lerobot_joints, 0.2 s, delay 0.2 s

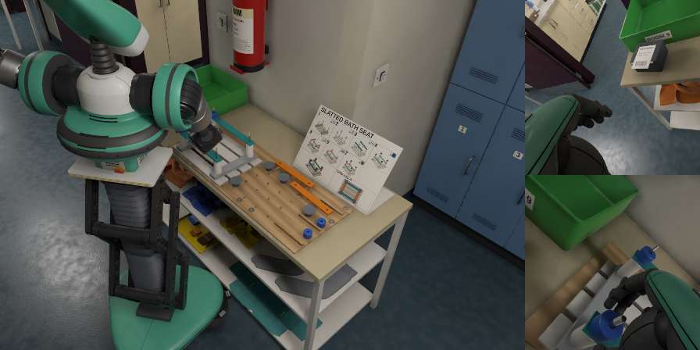R joints 29 5 -53 80 -10 -85 80, 489 -6 139, 1 3 -100, 88 -47 0, 42, tips 15 18 125, 24 75 126, 6 75 125, -10 40 62, -21 39 57. L joints 23 123 -50 138 57 -24 58, 328 379 331, 0 0 -100, -100 -1 0, 96, tips 15 12 123, 21 -106 124, 4 -106 125, -13 -107 122, -28 -104 102. Torso joints 419. Base. Camera -1022 -634 1220, 75 13 -65, 18 -98 2
{"right_j1.pos": 29.2, "right_j2.pos": 5.2, "right_j3.pos": -53.3, "right_j4.pos": 80.1, "right_j5.pos": -9.8, "right_j6.pos": -84.8, "right_j7.pos": 79.5, "right_grip.pos": 44, "right_thumb_x.pos": 14.8, "right_thumb_y.pos": 18.4, "right_thumb_z.pos": 124.6, "right_index_x.pos": 23.8, "right_index_y.pos": 75.4, "right_index_z.pos": 125.8, "right_middle_x.pos": 6.3, "right_middle_y.pos": 75.1, "right_middle_z.pos": 125.2, "right_ring_x.pos": -10.0, "right_ring_y.pos": 40.1, "right_ring_z.pos": 62.1, "right_little_x.pos": -21.5, "right_little_y.pos": 39.3, "right_little_z.pos": 57.5, "left_j1.pos": 23.1, "left_j2.pos": 123.3, "left_j3.pos": -50.2, "left_j4.pos": 137.9, "left_j5.pos": 56.6, "left_j6.pos": -23.6, "left_j7.pos": 58.1, "left_grip.pos": 100, "left_thumb_x.pos": 15.1, "left_thumb_y.pos": 12.0, "left_thumb_z.pos": 123.1, "left_index_x.pos": 21.1, "left_index_y.pos": -105.7, "left_index_z.pos": 124.2, "left_middle_x.pos": 4.0, "left_middle_y.pos": -106.2, "left_middle_z.pos": 125.3, "left_ring_x.pos": -12.5, "left_ring_y.pos": -106.9, "left_ring_z.pos": 121.5, "left_little_x.pos": -28.1, "left_little_y.pos": -104.4, "left_little_z.pos": 102.2, "t1.pos": 419.4, "forward.pos": 0.0, "left.pos": 0.0, "turn_left.pos": 0.0}

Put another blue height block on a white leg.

{"right_j1.pos": 28.3, "right_j2.pos": 6.8, "right_j3.pos": -52.3, "right_j4.pos": 84.0, "right_j5.pos": -9.8, "right_j6.pos": -87.5, "right_j7.pos": 79.4, "right_grip.pos": 46, "right_thumb_x.pos": 14.9, "right_thumb_y.pos": 18.2, "right_thumb_z.pos": 124.6, "right_index_x.pos": 23.7, "right_index_y.pos": 76.4, "right_index_z.pos": 125.8, "right_middle_x.pos": 6.3, "right_middle_y.pos": 76.1, "right_middle_z.pos": 125.2, "right_ring_x.pos": -10.0, "right_ring_y.pos": 40.1, "right_ring_z.pos": 65.8, "right_little_x.pos": -21.5, "right_little_y.pos": 39.6, "right_little_z.pos": 59.3, "left_j1.pos": 23.2, "left_j2.pos": 123.4, "left_j3.pos": -50.3, "left_j4.pos": 138.0, "left_j5.pos": 56.5, "left_j6.pos": -23.7, "left_j7.pos": 58.2, "left_grip.pos": 100, "left_thumb_x.pos": 15.1, "left_thumb_y.pos": 12.0, "left_thumb_z.pos": 123.1, "left_index_x.pos": 21.1, "left_index_y.pos": -105.6, "left_index_z.pos": 124.2, "left_middle_x.pos": 4.0, "left_middle_y.pos": -106.2, "left_middle_z.pos": 125.3, "left_ring_x.pos": -12.6, "left_ring_y.pos": -106.9, "left_ring_z.pos": 121.5, "left_little_x.pos": -28.1, "left_little_y.pos": -104.4, "left_little_z.pos": 102.2, "t1.pos": 419.4, "forward.pos": -0.1, "left.pos": 0.0, "turn_left.pos": 0.0}
